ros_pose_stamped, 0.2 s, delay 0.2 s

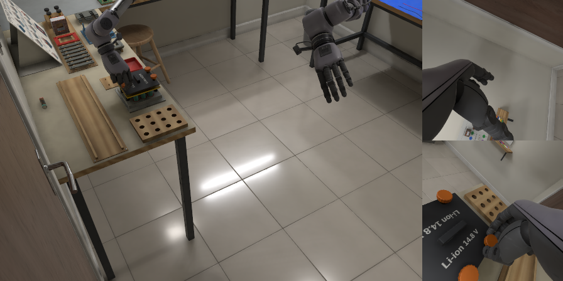R 349 -449 899, -1 -1 -100, 49 87 -1, 19, tips 15 30 124, 22 65 125, 5 64 125, -11 40 63, -27 38 57. L 480 332 1119, 34 53 -78, -92 2 -39, 96, tips 15 12 123, 26 -105 124, 5 -106 125, -16 -106 122, -40 -102 103. Base. Camera 1427 305 1778, -68 -25 -69, -32 95 -2
right_pose: {position: {x: 0.3489, y: -0.4489, z: 0.8994}, orientation: {x: -0.252, y: -0.968, z: 0.005, w: 0.003}}
right_gripper: {position: 0.0194}
right_thumb: {thumb_x: 0.0148, thumb_y: 0.0302, thumb_z: 0.1241}
right_index: {index_x: 0.0221, index_y: 0.0648, index_z: 0.1252}
right_middle: {middle_x: 0.0050, middle_y: 0.0645, middle_z: 0.1255}
right_ring: {ring_x: -0.0114, ring_y: 0.0399, ring_z: 0.0629}
right_little: {little_x: -0.0272, little_y: 0.0380, little_z: 0.0565}
left_pose: {position: {x: 0.4804, y: 0.3321, z: 1.1190}, orientation: {x: -0.697, y: 0.635, z: 0.055, w: 0.327}}
left_gripper: {position: 0.0960}
left_thumb: {thumb_x: 0.0150, thumb_y: 0.0120, thumb_z: 0.1231}
left_index: {index_x: 0.0259, index_y: -0.1054, index_z: 0.1244}
left_middle: {middle_x: 0.0050, middle_y: -0.1062, middle_z: 0.1253}
left_ring: {ring_x: -0.0161, ring_y: -0.1063, ring_z: 0.1217}
left_little: {little_x: -0.0397, little_y: -0.1020, little_z: 0.1032}
base: {forward: 0.0000, left: 0.0000, turn_left: 0.000}

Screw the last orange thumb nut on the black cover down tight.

right_pose: {position: {x: 0.3482, y: -0.4475, z: 0.8988}, orientation: {x: -0.609, y: -0.793, z: 0.002, w: 0.000}}
right_gripper: {position: 0.0043}
right_thumb: {thumb_x: 0.0158, thumb_y: 0.0370, thumb_z: 0.1225}
right_index: {index_x: 0.0220, index_y: 0.0612, index_z: 0.1244}
right_middle: {middle_x: 0.0050, middle_y: 0.0591, middle_z: 0.1235}
right_ring: {ring_x: -0.0114, ring_y: 0.0402, ring_z: 0.0583}
right_little: {little_x: -0.0272, little_y: 0.0380, little_z: 0.0546}
left_pose: {position: {x: 0.4801, y: 0.3319, z: 1.1189}, orientation: {x: -0.697, y: 0.635, z: 0.056, w: 0.328}}
base: {forward: 0.0001, left: 0.0000, turn_left: 0.000}
